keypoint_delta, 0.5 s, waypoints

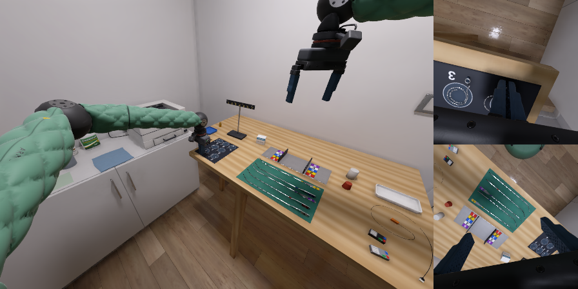R 271 112 434, 0 100 0, -99 0 -16, 110. L -93 514 724, 0 100 0, -74 0 67, 3. Camera 527, 0 54 84, 100 0 0

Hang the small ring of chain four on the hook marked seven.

R500500500500500500500500500 L501500500497499502503499496
